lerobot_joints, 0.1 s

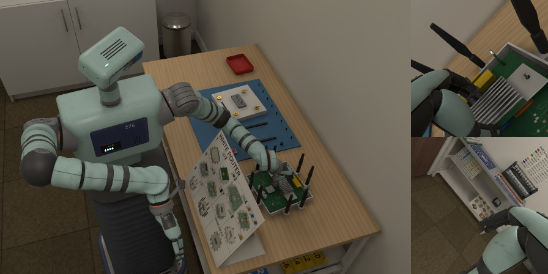R joints 124 32 -101 99 -120 77 -105, 477 41 349, 0 0 -100, 100 0 0, 81, tips 13 -10 103, 18 89 104, 3 90 105. L joints -17 38 19 105 41 -107 114, 247 598 43, 0 -1 -100, 1 -100 1, 38, tips 13 -14 104, 17 -64 105, 4 -65 105. Torso joints 322. Base. Camera 1002 -116 1405, -61 28 -74, 40 92 2
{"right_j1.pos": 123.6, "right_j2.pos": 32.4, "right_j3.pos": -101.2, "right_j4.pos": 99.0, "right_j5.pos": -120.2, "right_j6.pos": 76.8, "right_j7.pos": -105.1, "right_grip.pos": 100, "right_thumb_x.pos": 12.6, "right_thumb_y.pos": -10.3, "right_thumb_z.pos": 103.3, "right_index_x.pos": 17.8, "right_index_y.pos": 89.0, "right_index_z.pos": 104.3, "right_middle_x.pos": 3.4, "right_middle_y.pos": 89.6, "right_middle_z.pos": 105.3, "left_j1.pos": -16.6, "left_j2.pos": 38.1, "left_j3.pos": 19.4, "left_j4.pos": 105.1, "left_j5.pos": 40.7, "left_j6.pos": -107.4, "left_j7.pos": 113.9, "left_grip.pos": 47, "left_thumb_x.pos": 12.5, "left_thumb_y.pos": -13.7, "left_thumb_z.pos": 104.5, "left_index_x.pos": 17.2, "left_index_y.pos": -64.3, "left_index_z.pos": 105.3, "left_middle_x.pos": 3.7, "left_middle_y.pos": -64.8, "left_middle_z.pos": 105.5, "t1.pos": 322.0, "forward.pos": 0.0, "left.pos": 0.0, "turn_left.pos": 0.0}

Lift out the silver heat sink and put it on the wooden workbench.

{"right_j1.pos": 123.7, "right_j2.pos": 32.4, "right_j3.pos": -101.2, "right_j4.pos": 99.1, "right_j5.pos": -120.2, "right_j6.pos": 76.8, "right_j7.pos": -105.1, "right_grip.pos": 100, "right_thumb_x.pos": 12.6, "right_thumb_y.pos": -10.3, "right_thumb_z.pos": 103.3, "right_index_x.pos": 17.8, "right_index_y.pos": 89.0, "right_index_z.pos": 104.3, "right_middle_x.pos": 3.4, "right_middle_y.pos": 89.6, "right_middle_z.pos": 105.3, "left_j1.pos": -16.5, "left_j2.pos": 38.1, "left_j3.pos": 20.6, "left_j4.pos": 106.5, "left_j5.pos": 42.0, "left_j6.pos": -109.6, "left_j7.pos": 114.0, "left_grip.pos": 29, "left_thumb_x.pos": 14.7, "left_thumb_y.pos": -40.9, "left_thumb_z.pos": 97.3, "left_index_x.pos": 16.7, "left_index_y.pos": -45.9, "left_index_z.pos": 101.3, "left_middle_x.pos": 3.8, "left_middle_y.pos": -54.4, "left_middle_z.pos": 103.1, "t1.pos": 322.0, "forward.pos": -0.1, "left.pos": 0.0, "turn_left.pos": 0.0}
